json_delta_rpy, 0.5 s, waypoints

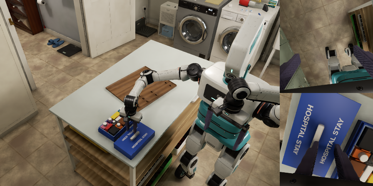R 458 -360 99, -4 -2 -100, 38 -92 0, 38. L 412 156 483, 0 0 -100, 0 -100 0, 128. Base. Camera 1081 378 1259, -51 -55 -66, -74 67 1

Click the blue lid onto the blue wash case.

{"right": {"position": {"x": -4.2, "y": 30.7, "z": -2.0}, "rotation": {"roll": 1.1, "pitch": -2.2, "yaw": -13.8}}, "left": {"position": {"x": 0.0, "y": 0.1, "z": 0.0}}}
